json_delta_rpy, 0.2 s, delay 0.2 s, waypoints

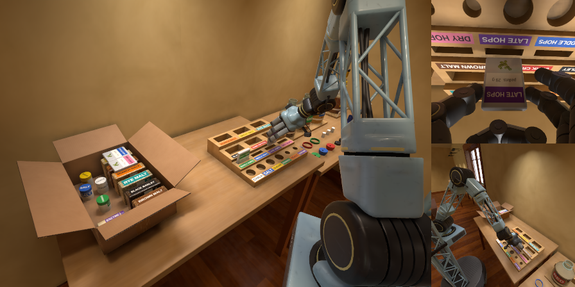R 329 -661 135, 55 -24 -80, 45 89 4, 59, tips 0 -41 176, 30 53 178, 0 42 178, -30 -25 119. Base. Camera 231 338 667, 32 -78 -54, -91 -40 5

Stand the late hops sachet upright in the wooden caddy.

{"arm": {"position": {"x": 0.9, "y": 2.6, "z": -8.8}, "rotation": {"roll": -0.3, "pitch": 0.0, "yaw": -0.2}, "grip": 0.29, "thumb": {"thumb_x": 0.0, "thumb_y": 4.5, "thumb_z": -0.6}, "index": {"index_x": 0.0, "index_y": 0.5, "index_z": -0.5}, "middle": {"middle_x": 0.0, "middle_y": -6.2, "middle_z": -0.5}, "ring": {"ring_x": 0.0, "ring_y": 0.0, "ring_z": -0.1}}, "base": {"forward": -0.2, "left": 0.0, "turn_left": 0.0}}
